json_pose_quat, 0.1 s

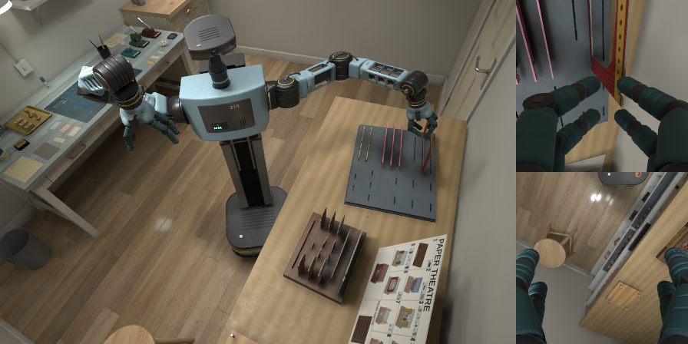R 367 -185 570, 0 0 -100, 0 100 0, 112, tips 19 -66 131, 19 66 131, -19 66 131, -19 -66 131. L 203 742 245, 16 34 -93, 38 84 38, 14, tips 19 21 131, 19 -9 131, -19 -9 131, -19 21 131. Base. Camera 998 146 1162, -61 -5 -79, 8 99 -13
{"right": {"position": [0.367, -0.185, 0.570], "rotation": [0.000, 0.000, -1.000, -0.001], "gripper": 0.112, "thumb": [0.019, -0.066, 0.131], "index": [0.019, 0.066, 0.131], "middle": [-0.019, 0.066, 0.131], "ring": [-0.019, -0.066, 0.131]}, "left": {"position": [0.203, 0.742, 0.245], "rotation": [0.045, 0.208, 0.959, 0.187], "gripper": 0.014, "thumb": [0.019, 0.021, 0.131], "index": [0.019, -0.009, 0.131], "middle": [-0.019, -0.009, 0.131], "ring": [-0.019, 0.021, 0.131]}, "base": [0.000, 0.000, 0.000]}

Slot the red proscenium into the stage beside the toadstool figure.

{"right": {"position": [0.367, -0.184, 0.570], "rotation": [0.001, 0.000, -1.000, -0.001]}, "left": {"position": [0.164, 0.793, 0.234], "rotation": [0.039, 0.201, 0.959, 0.194], "gripper": 0.015, "thumb": [0.019, 0.021, 0.130], "middle": [-0.019, -0.010, 0.131]}}
